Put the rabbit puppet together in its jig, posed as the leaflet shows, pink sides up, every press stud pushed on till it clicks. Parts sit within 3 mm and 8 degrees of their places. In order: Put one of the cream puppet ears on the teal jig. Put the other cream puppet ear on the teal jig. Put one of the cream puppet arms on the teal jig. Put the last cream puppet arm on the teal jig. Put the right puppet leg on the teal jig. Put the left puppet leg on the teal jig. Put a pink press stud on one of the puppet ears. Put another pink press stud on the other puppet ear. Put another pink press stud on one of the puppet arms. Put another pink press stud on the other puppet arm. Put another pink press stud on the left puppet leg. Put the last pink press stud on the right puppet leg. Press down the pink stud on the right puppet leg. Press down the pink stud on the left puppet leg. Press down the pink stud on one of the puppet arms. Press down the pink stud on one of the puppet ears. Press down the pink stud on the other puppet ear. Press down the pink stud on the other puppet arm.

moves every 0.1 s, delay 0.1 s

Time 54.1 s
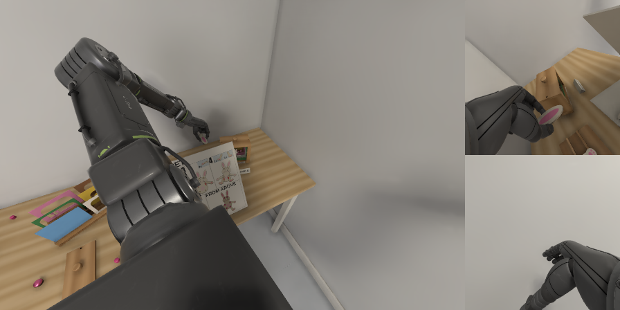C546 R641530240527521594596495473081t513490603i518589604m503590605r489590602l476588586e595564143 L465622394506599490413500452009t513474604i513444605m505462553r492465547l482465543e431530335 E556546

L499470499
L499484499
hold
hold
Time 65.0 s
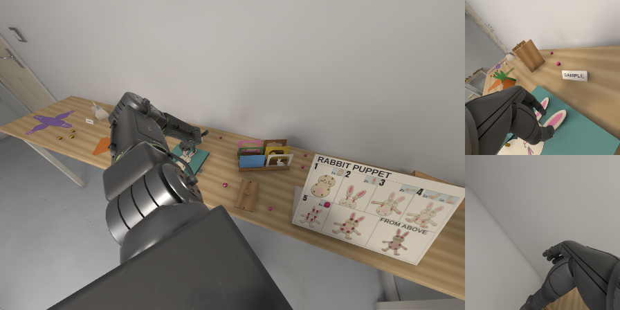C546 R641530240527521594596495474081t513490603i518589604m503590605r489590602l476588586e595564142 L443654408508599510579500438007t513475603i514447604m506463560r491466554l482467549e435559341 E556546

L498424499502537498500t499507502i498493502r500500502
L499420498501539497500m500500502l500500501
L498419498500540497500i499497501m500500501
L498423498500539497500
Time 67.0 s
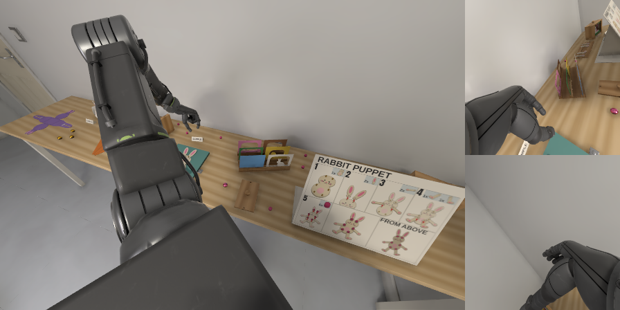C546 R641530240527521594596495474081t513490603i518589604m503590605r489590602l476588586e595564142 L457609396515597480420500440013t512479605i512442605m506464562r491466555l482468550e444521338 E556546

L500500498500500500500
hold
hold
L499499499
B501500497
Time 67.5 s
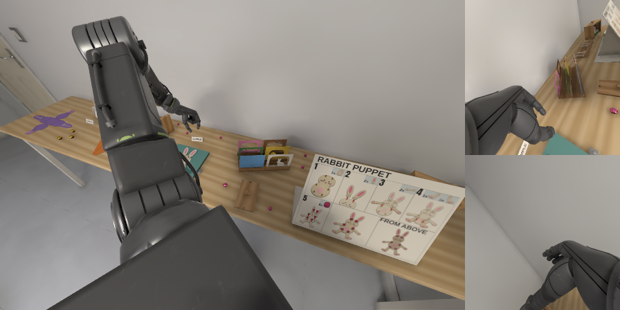C546 R641530240527521594596495474081t513490603i518589604m503590605r489590602l476588586e595564142 L457610396515597480420500440013t512479605i512442605m506464562r491466555l482468550e444521338 E556546

B505500487
B510499472
B515498457
B520497445
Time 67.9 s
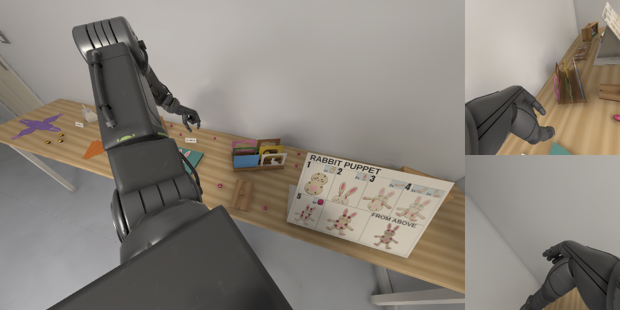C546 R641530240527521594596494473081t513490603i518589604m503590605r489590602l476588586e596564144 L457610396515597480420500440013t512479605i512442605m506464562r491466555l482468550e442521337 E556546

B524496435
B526496429
B526496427
B526496428
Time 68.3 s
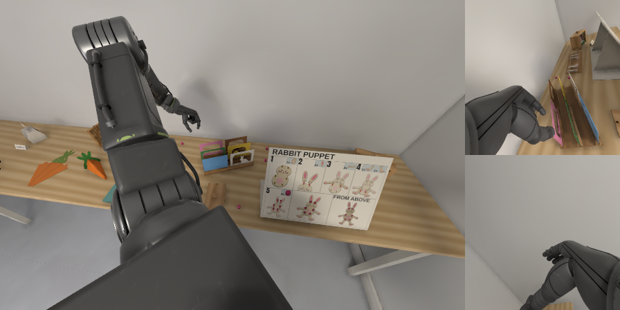C546 R641531240527521594596495474081t513490603i518589604m503590605r489590602l476588586e595564144 L457610396515597480420500440013t512479605i512442605m506464562r491466555l482468550e439521336 E556546

B524496433
B521497442
B517498453
B512498467
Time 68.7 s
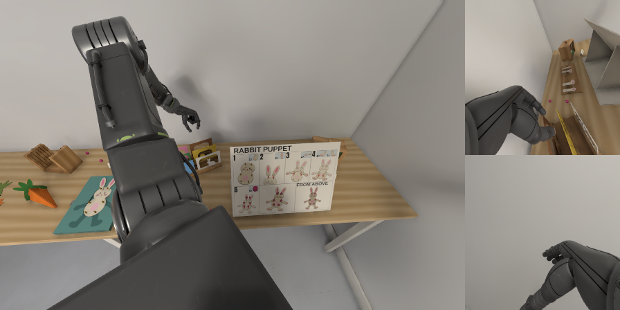C546 R640531240527521594596495474081t513490603i518589604m503590605r489590602l476588586e594564143 L456610396514597480420500440013t512479605i512442605m506464562r491466555l482468550e440521337 E556546

B506499483
B503500491
B505502485
B510504469
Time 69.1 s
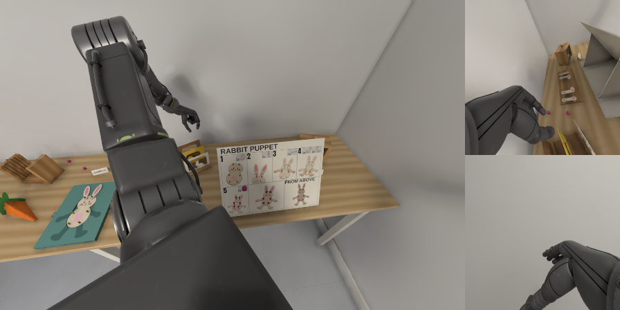C546 R640530240527521594596495474081t513490603i518589604m503590605r489590602l476588586e595564143 L456609396515597480420500440013t512479605i512442605m506464562r491466555l482468550e443521338 E556546

B516506454
B521508442
B524508434
B525508428
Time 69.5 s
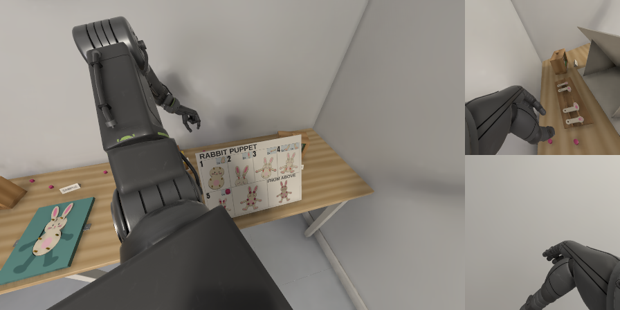C546 R641530240527521594596495473081t513490603i518589604m503590605r489590602l476588586e596564144 L457610396515597480420500440013t512479605i512442605m506464562r491466555l482468550e440521336 E556546

B526508427
B525508430
B522508436
B519507446
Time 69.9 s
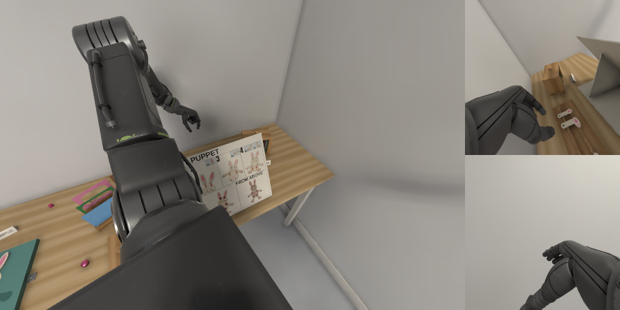C546 R641530240527521594596495474081t513490603i518589604m503590605r489590602l476588586e596564144 L456610396515597480420500440013t512479605i512442605m506464562r491466555l482468550e440521336 E556546

B515505458
B509503473
B503501488
hold
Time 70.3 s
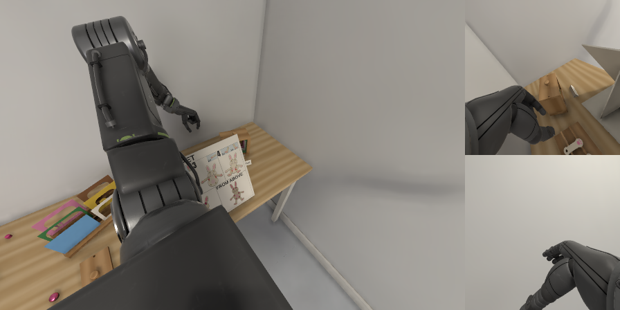C546 R640531240527521594596495474081t513490603i518589604m503590605r489590602l476588586e594564141 L456610396514597480420500440013t512479605i512442605m506464562r491466555l482468550e443521337 E556546

hold
hold
hold
L501509500
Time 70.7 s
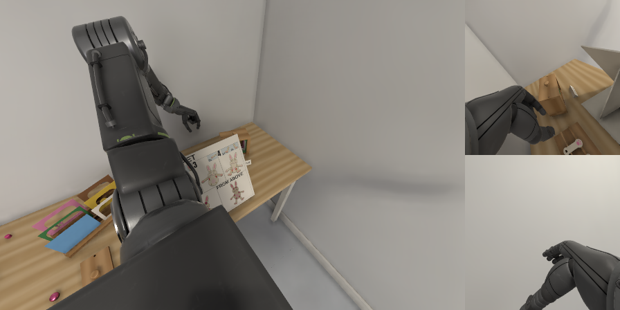C546 R641530240527521594596494474081t513490603i518589604m503590605r489590602l476588586e595564143 L457610396515597480420500440013t512479605i512442605m506464562r491466555l482468550e444521339 E556546

L499519499
L498534498
R498499498 L498547499
L499559499
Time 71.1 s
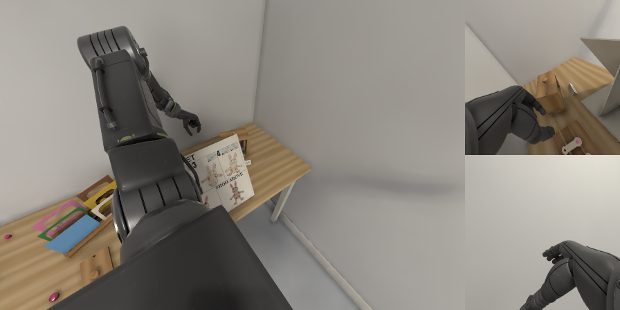C546 R641530240527521594596495474081t513490603i518589604m503590605r489590602l476588586e595564143 L456617396515597480420500440013t512479605i512442605m506464562r491466555l482468550e443525340 E556546

L499566500
L499569499
L499568499
L498561499
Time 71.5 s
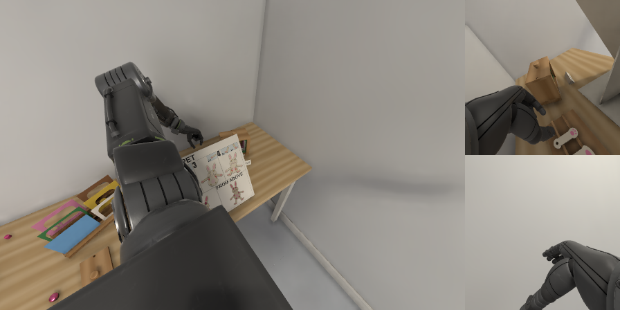C546 R641530240527521594596495474081t513490603i518589604m503590605r489590602l476588586e595564142 L456638396515597479419500441013t512479605i512442605m506464562r491466555l482468550e438541342 E556546

L498551499501499501500
L499536499
L500522499
L500512499
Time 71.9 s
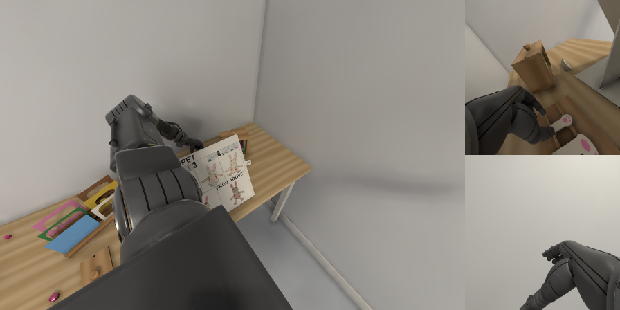C546 R641530240527521594596495474081t513490603i518589604m503590605r489590602l476588586e595564142 L456653396514597480420499440013t512479605i512442605m506464562r491466555l482468550e434560340 E556546

L500506499501500500500
hold
hold
hold
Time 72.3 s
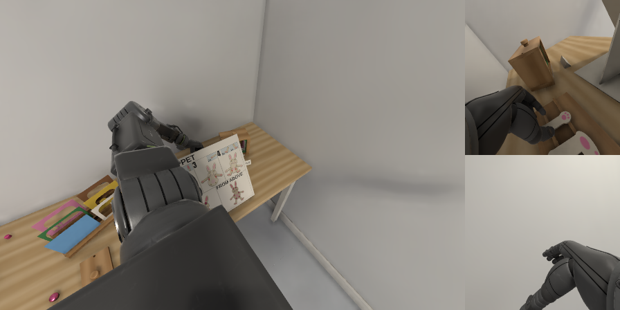C546 R641530240527521594596495474081t513490603i518589604m503590605r489590602l476588586e595564142 L456656397514597480420500440013t512479605i512442605m506464562r491466555l482468550e434564340 E556546

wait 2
L501507497
L502514496
L503518495
L503516496500501499500
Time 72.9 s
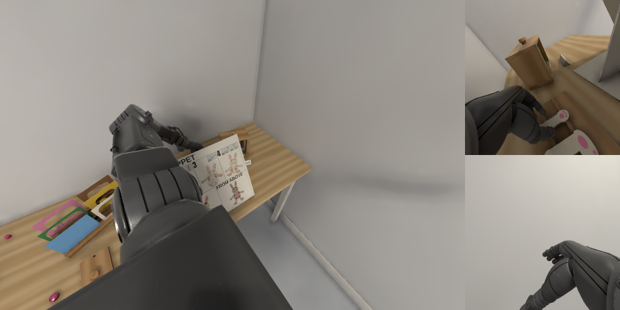C546 R641530240527521594596495474081t513490603i518589604m503590605r489590602l476588586e595564142 L456659396514597480420500440013t512479605i512442605m506464562r491466555l482468550e434566339 E556546

L502511497
hold
hold
Lt500495500i500503500
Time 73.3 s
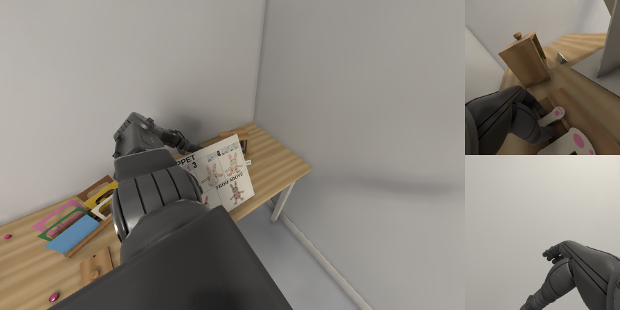C546 R641530240527521594596495474081t513490603i518589604m503590605r489590602l476588586e595564142 L457663395515597480419500441013t512479605i512442605m506464562r491466555l482468550e434571338 E556546

Lt500493500i500505500
Lt500493499
Lt500493499i500505500
Lt500498500
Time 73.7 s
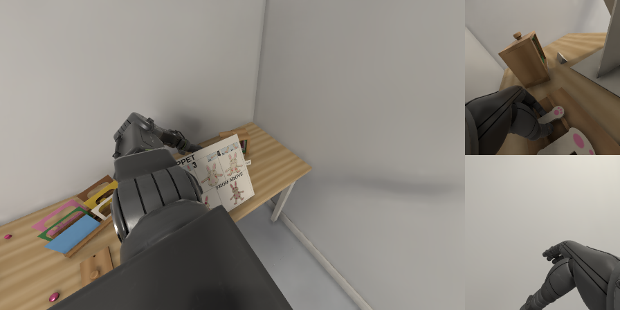C546 R641530240527521594596495474081t513490603i518589604m503590605r489590602l476588586e595564142 L457663395515597480419500441006t512473605i513446605m506464562r491466555l482468550e434572338 E556546

Lt501494498i501506498
Lt501488496i502512496m500500498r500500498l500499498
Lt502483494i503516494m500500497l501500498
Lr500500498l501500498
